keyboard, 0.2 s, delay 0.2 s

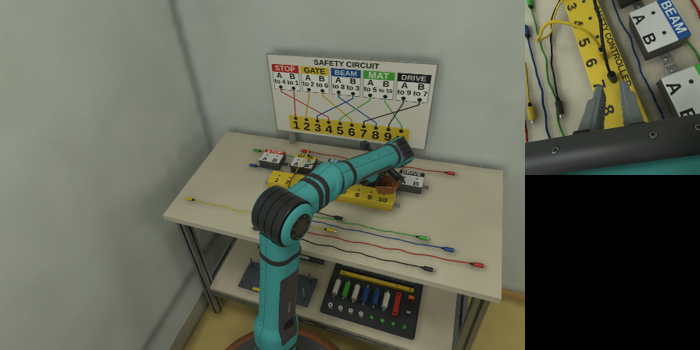R 200 1053 1128, -54 77 35, 55 0 84, 20. Base. Camera 1150, -9 66 75, 99 14 0

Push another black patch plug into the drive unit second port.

> a6 r21 s4 k2 q1 l3
